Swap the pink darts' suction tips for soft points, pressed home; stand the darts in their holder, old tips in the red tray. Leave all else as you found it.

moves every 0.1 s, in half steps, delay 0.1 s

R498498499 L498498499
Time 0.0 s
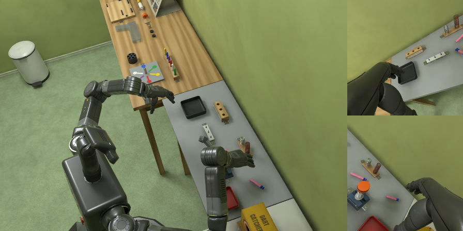C550 R519813443500600500587500549096t515488623i521606624m504606625r487607622l472604602e492806364 L443812535500600500413500451096t515512623i521394624m504394625r487393622l472396602e361801557

B501503498
B505510491
B510519482
B516529473
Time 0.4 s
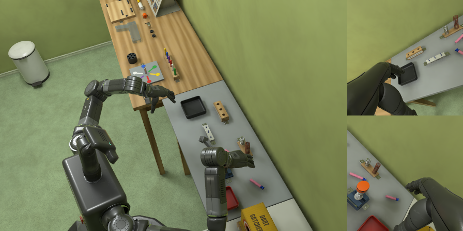C550 R520813442500600500588500548096t515488623i521606624m504606625r487607622l472604602e492806364 L445812535500600500412500452096t515512623i521394624m504394625r487393622l472396602e362801559

B520538466
B524546459
B528552453
B531556449
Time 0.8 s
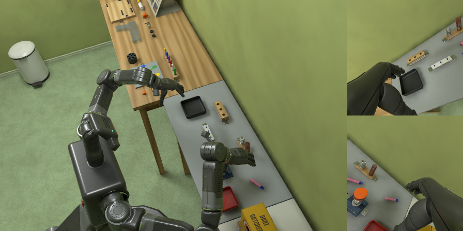C550 R521813446500600500592500539096t515488623i521606624m504606625r487607622l472604602e486806370 L456812547500600500408500462096t515512623i521394624m504394625r487393622l472396602e374801576

B532558447
B533560445
B533559446
B533558447
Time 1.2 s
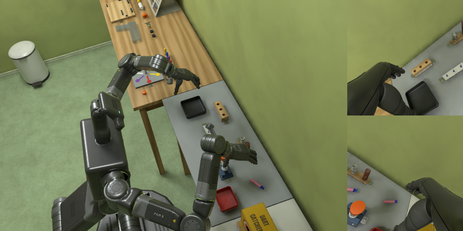C550 R524813451500600500597500523096t515488623i521606624m504606625r487607622l472604602e477806381 L476813561500600500403500477096t515512623i521394624m504394625r487393622l472396602e399801602

B530554451
B527549455
B523543461
B518535468
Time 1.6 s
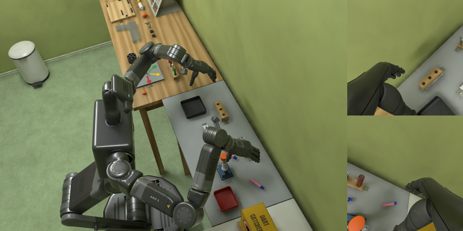C550 R527813455500600500600500510096t515488623i521606624m504606625r487607622l472604602e471806392 L495813570500600500400500491096t515512623i521394624m504394625r487393622l472396602e426801622

B513526476
B509517485
B504507494
hold
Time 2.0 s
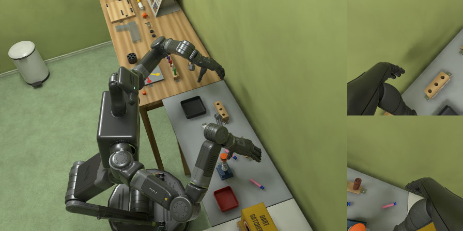C550 R529813456500600500600500503096t515488623i521606624m504606625r487607622l472604602e468806398 L504813573500600500400500497096t515512623i521394624m504394625r487393622l472396602e441801631

hold
hold
hold
hold
